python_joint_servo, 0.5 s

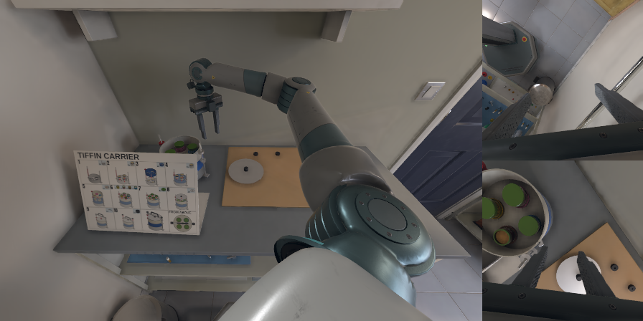R joints 95 51 -86 82 -88 98 34, 668 -408 1062, 1 0 -100, -5 -100 0, 60. L joints 61 128 -39 129 121 -99 11, 198 554 1193, 0 0 -100, 0 100 0, 128. Torso joints 727. Base. Head -45 41. Camera 113 -58 1459, 53 -53 -66, -70 -71 0
right.servo_j([1.665, 0.895, -1.505, 1.437, -1.537, 1.711, 0.600])
right.gripper.move(0.060)
left.servo_j([1.072, 2.226, -0.682, 2.245, 2.109, -1.735, 0.200])
left.gripper.move(0.128)
torso.move(0.727)
base.move(0.000, 0.000, 0.000)
head.move(-0.778, 0.722)

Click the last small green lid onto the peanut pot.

right.servo_j([1.667, 1.195, -1.487, 1.643, -1.526, 1.742, 0.483])
left.servo_j([1.071, 2.225, -0.681, 2.245, 2.108, -1.734, 0.201])
